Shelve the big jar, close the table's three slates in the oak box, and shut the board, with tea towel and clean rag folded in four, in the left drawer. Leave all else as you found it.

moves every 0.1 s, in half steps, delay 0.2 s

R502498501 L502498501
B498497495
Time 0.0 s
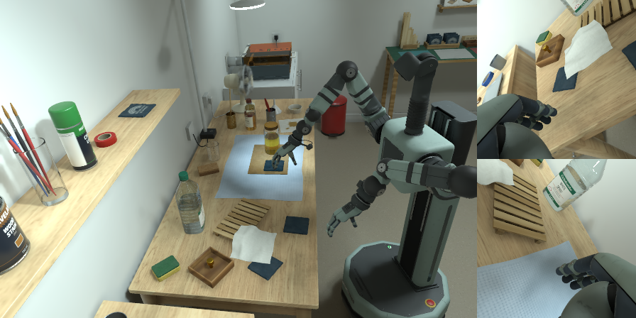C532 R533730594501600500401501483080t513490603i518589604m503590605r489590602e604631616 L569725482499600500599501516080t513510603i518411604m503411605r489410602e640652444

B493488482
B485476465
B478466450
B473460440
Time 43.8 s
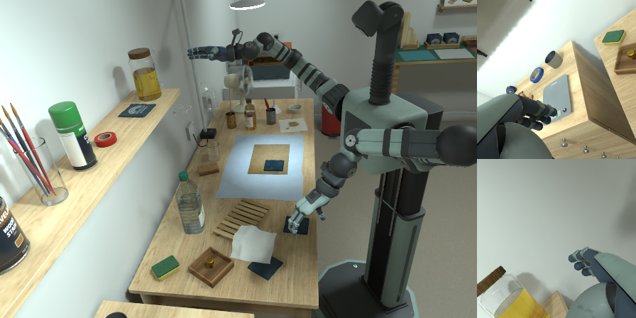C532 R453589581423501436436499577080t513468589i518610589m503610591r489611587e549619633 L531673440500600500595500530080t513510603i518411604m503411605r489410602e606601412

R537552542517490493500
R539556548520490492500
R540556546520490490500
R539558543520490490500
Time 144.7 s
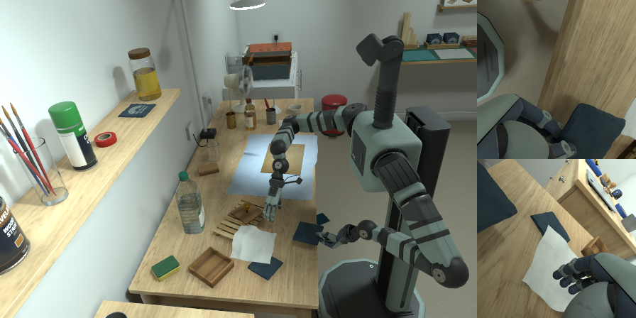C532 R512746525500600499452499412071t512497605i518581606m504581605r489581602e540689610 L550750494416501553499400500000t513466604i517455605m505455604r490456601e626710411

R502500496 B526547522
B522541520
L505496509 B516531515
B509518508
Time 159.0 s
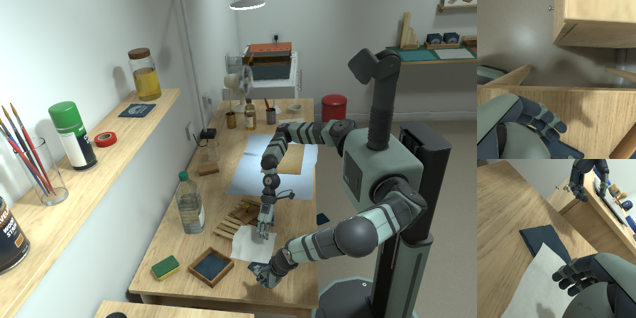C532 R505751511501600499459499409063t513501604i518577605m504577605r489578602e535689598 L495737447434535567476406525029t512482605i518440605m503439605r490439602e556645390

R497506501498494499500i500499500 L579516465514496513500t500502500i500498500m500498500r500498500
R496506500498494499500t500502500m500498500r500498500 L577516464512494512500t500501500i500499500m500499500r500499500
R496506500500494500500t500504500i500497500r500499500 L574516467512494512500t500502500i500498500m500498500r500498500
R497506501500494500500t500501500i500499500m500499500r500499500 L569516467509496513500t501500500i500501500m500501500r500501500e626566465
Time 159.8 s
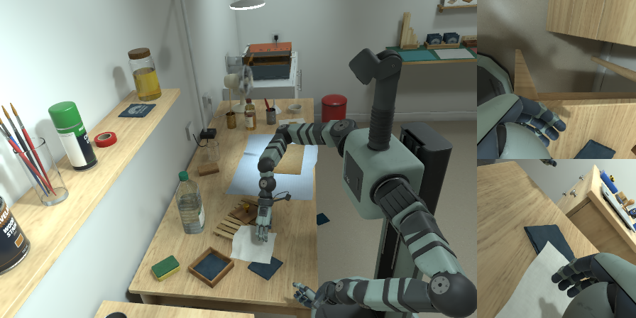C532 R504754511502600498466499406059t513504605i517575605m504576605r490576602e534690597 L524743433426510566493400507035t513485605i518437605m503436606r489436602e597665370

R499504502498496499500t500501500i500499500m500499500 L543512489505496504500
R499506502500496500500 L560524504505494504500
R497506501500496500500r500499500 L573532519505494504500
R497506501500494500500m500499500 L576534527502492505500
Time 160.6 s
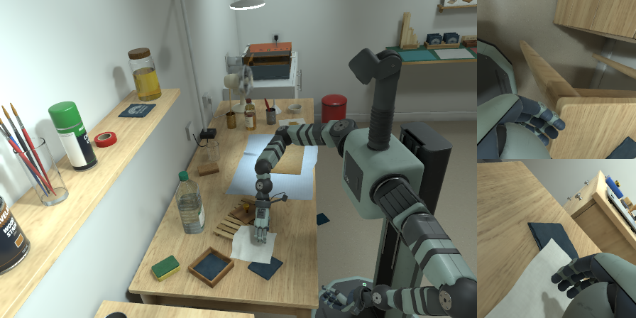C532 R502756511503600498473499404056t513505605i517573605m504574605r490574602e534691596 L549754437420501560499400501037t512485605i518436605m503436606r489435602e606675370

R499504502 L537516516501498503500
Rt500499500 L518508509
hold
hold
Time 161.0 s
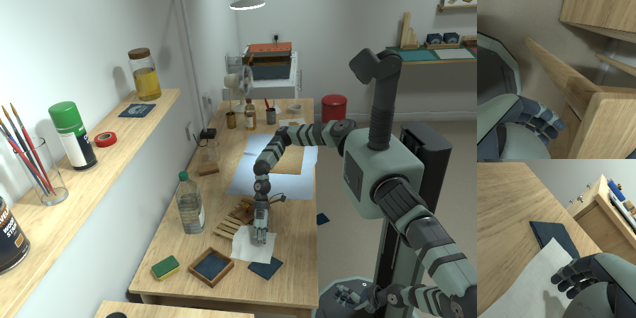C532 R501757511503600497474498403055t513506605i517573605m504573605r490574602e533691595 L557758440419500559500400500037t512485605i518436605m503436606r489435602e612681372

hold
hold
L501498503
L498498504
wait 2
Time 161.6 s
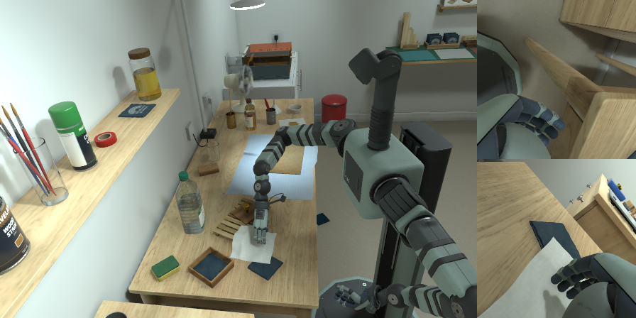C532 R501757511503600497474498403055t513506605i517573605m504573605r490574602e533691595 L557758440419500559500400500037t512485605i518436605m503436606r489435602e612681372

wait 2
R502500501
R502502501
R502504501
R502506501
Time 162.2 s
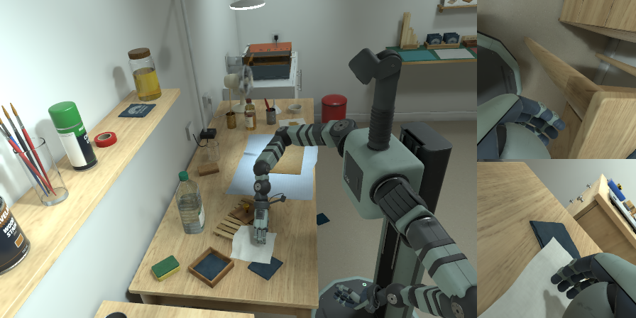C532 R501758511503600497474498403055t513506605i517573605m504573605r490574602e533691595 L557758440419500559500400500037t512485605i518436605m503436606r489435602e612681372

R502506501
R502506501
R501506503
R501506503
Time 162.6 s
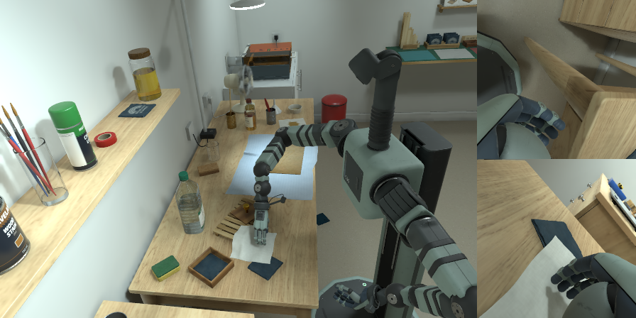C532 R501759511503600497474498403055t513506605i517573605m504573605r490574602e533692595 L557758440419500559500400500037t512485605i518436605m503436606r489435602e612681372

R502504501
R500504500
R500506500
R502506501
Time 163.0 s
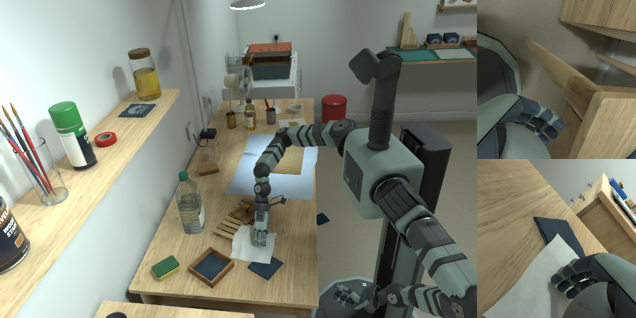C532 R501761511503600497474498403055t513506605i517573605m504573605r490574602e533692595 L557758440419500559500400500037t512485605i518436605m503436606r489435602e612681372

R502504501
R502506501
R502508501
R502498501
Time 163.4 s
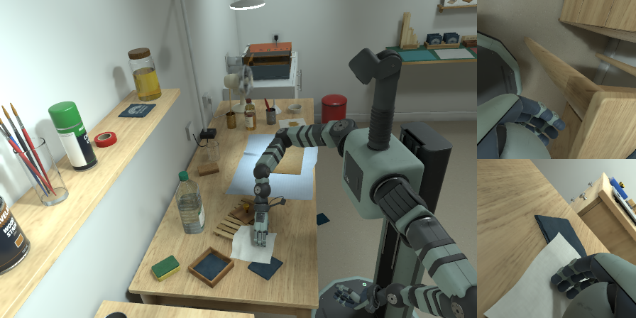C532 R501761511503600497474498403055t513505604i517573605m504573605r490574602e533693595 L557758440419500559500400500037t512485605i518436605m503436606r489435602e612681372

R503498504
hold
hold
hold
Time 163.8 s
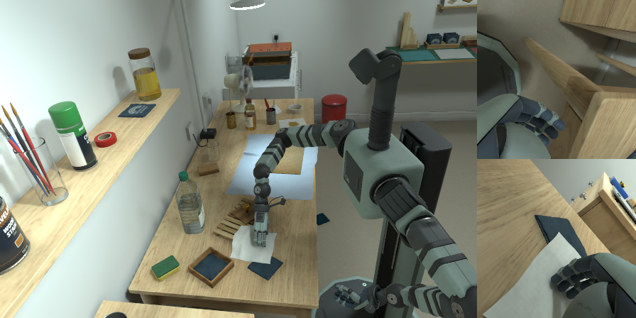C532 R501761511503600497474498403055t513506604i517573605m504573605r490574602e533692595 L557758440419500559500400500037t512485605i518436605m503436606r489435602e612681372

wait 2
R502500501
R502502501
hold
R502504501
R504504502
R509502504
R517502506
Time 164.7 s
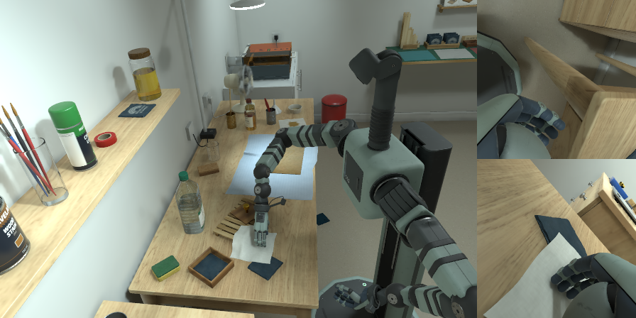C532 R501761511503600497474498403055t512505604i517573605m504573605r490574602e533693595 L557758440419500559500400500037t512485605i518436605m503436606r489435602e612681372

R525504508
R531504510500498500500
R534502512
R534502512
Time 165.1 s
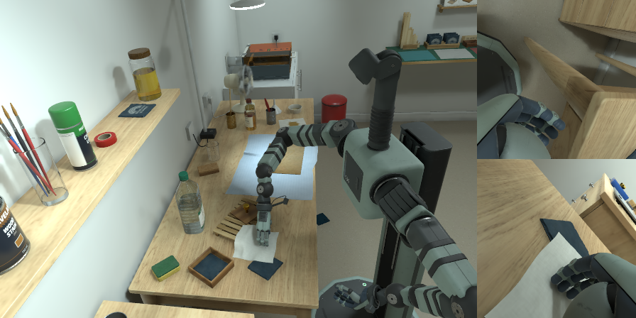C532 R505761512503600497475498403055t511506604i517573605m504573605r490574602e535692597 L557758440419500559500400500037t512485605i518436605m503436606r489435602e612681372

R532502511t502500500
R532504511
R535504510
R535502510
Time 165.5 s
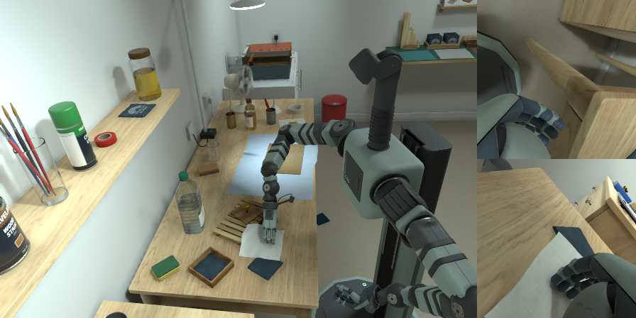C532 R512761514503600497475498403054t512506604i517573605m504573605r490574602e538692601 L557758440419500559500400500037t512485605i518436605m503436606r489435602e612681372

R532502511t502500500
R532504511
R532504511
R535502510500500500500t502499501m499500500
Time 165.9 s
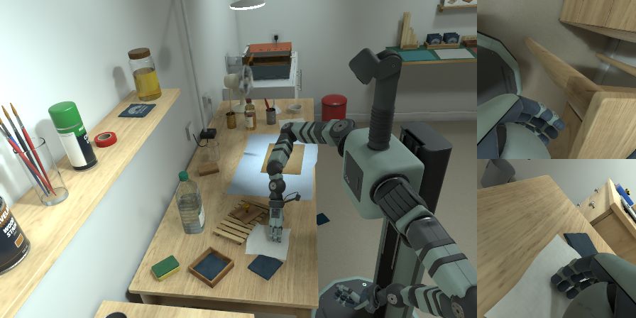C532 R518761516503600497475498403054t512506604i517573605m504573605r490574602e542691604 L557758440419500559500400500037t512485605i518436605m503436606r489435602e612681372

R535502510
R532502511
R534504512
R535504510t501498500
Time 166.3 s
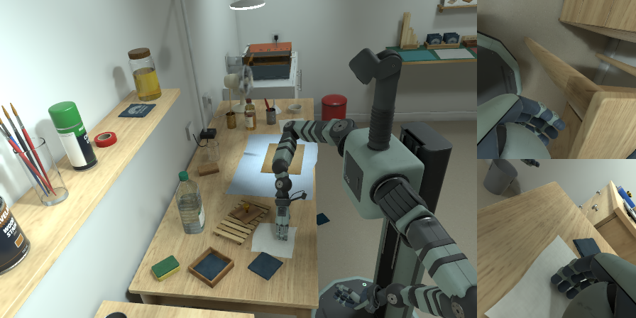C532 R525761518503600498475498403054t513506605i517573605m503573605r490574602e545690607 L557758440419500559500400500037t512485605i518436605m503436606r489435602e612681372

R534502512t501502500i500497500m501499500r500496500
R532502511t501507500i500495500m501497500r500494500
R532502511t501512499i500492500m501496500
R533502509t501510499m500496500r500495500
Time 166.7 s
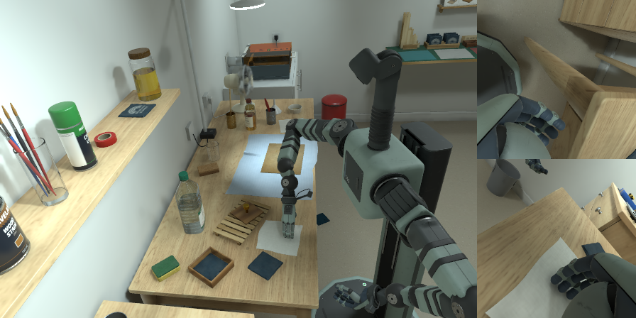C532 R531761520503600498475498403052t512507605i517571605m503572605r490571602e548690609 L557758440419500559500400500037t512485605i518436605m503436606r489435602e612681372

R533502509t501506499i500495500m500496500r500494500
R531502508i500496500m500495500r500493500
R525502508m500495500r500494500
R519502507r500495500
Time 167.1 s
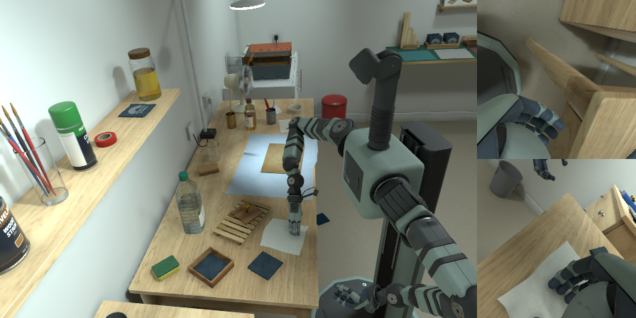C532 R538761522503600497475498403036t513517604i517564605m504567605r490564602e552689612 L557758440419500559500400500037t512485605i518436605m503436606r489435602e612681372

Ri500499500m500497500r500496500
Rt500499501r500497500
Rm500498500
Ri500499500
